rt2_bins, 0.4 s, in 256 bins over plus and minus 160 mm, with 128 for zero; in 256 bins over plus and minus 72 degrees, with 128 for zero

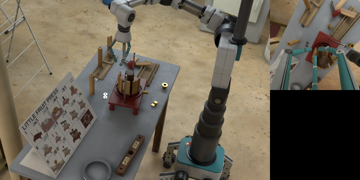R 559 75 221, 7 -1 -100, -100 -3 -7, 28, tips 0 -20 200, 18 11 200, -18 11 200. Base. Camera 119 1560 1378, 17 -73 -66, -96 -28 7

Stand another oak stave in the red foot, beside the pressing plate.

0 168 46 130 128 128 108 213 128 128 128 128 128 128 128 128 128 128 128 128
